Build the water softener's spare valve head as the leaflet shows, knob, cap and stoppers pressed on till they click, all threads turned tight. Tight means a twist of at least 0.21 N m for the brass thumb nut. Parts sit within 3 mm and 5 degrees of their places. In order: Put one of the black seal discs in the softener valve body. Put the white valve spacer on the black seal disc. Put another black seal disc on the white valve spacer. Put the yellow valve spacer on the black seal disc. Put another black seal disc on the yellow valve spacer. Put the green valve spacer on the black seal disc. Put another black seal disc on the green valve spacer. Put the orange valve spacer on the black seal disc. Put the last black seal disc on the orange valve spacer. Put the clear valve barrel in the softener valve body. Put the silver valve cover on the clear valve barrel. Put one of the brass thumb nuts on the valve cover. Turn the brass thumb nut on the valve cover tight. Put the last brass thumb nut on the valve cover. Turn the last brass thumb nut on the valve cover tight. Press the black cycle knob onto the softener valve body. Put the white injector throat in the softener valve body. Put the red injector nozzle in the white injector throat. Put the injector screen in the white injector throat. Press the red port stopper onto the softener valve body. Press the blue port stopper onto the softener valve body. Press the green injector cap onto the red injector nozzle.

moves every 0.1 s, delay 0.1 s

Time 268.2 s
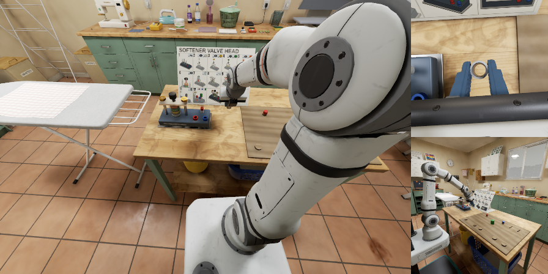C551 R525609390501587550600500500023e533515279

R445494496500488501500
R447495495500489501500
R456495495500490501500
R468496497500492501500
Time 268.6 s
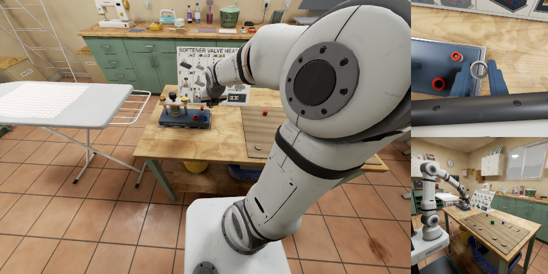C551 R502606387492587549599499516023e531515279

R480498499500495501500
R490499499
R496499500
hold
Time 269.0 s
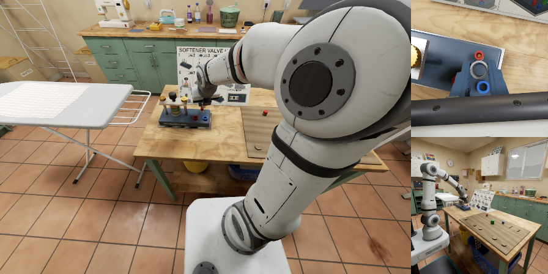C551 R495605386489587549597500522023e530515279

hold
hold
R498504509
R496509517
